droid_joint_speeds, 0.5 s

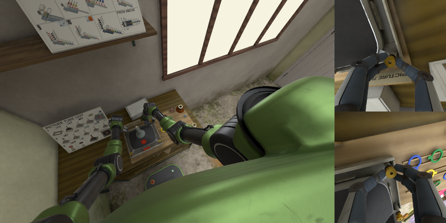R joints -12 24 50 28 -68 98, 580 -97 879, -3 -23 -97, -9 -97 23, 14, tips 0 -17 145, 12 16 146, -12 13 146. L joints -10 23 51 -28 -69 -98, 586 150 880, -11 -20 -97, 43 87 -23, 13, tips 0 18 144, 12 -13 146, -12 -11 145. Torso joints 829. Base. Camera 98 -31 1820, 47 -23 -85, -43 -90 0

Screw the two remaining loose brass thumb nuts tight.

[0.00, -0.01, 0.01, -0.03, 0.08, 0.20, 1.00, 0.000, 0.000, 0.000, 0.000, 0.000, 0.000, 0.000, 0.000, 0.000, 0.00, -0.02, 0.03, 0.02, 0.09, -0.19, 1.00, 0.000, 0.000, 0.000, 0.000, 0.000, 0.000, 0.000, 0.000, 0.000, 0.000, 0.000, 0.000, 0.000]
